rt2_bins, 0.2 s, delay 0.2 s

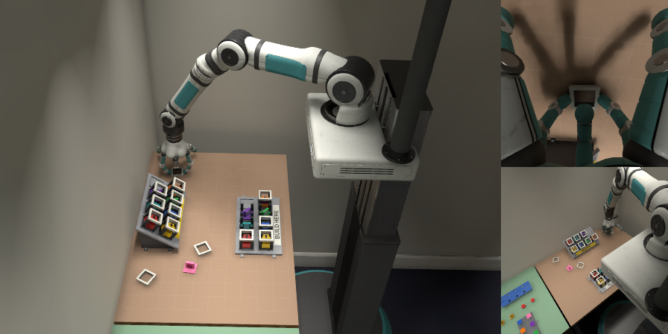R 613 -248 868, 0 0 -100, -67 75 0, 97, tips 0 -119 127, 111 -36 129, 18 23 148, 12 -17 93, -28 -10 148. Base. Camera 361 1299 2219, -1 -76 -65, -100 0 3

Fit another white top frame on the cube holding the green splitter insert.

0 126 129 138 128 128 128 124 128 128 128 128 128 128 128 128 128 128 128 128 128 128 128 128 128 128
